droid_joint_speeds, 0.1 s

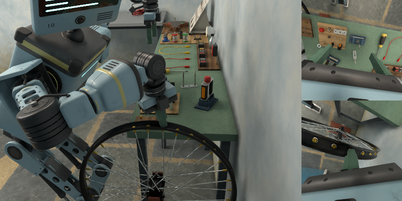R joints 137 56 -90 109 -79 89 -74, 509 -254 980, 14 13 -98, 77 60 19, 0. L joints 18 130 42 116 134 -90 46, 380 287 1100, 0 0 -100, 0 100 0, 110. Torso joints 337. Base. Camera 635 -995 1462, -19 86 -47, 98 19 -5

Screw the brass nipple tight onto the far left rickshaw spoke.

[0.37, 0.03, -0.30, 0.07, 0.07, -0.12, 2.28, 1.00, 0.08, 0.00, 0.04, -0.07, 0.05, -0.09, -0.03, 0.00, -0.039, 0.000, 0.000, 0.00]
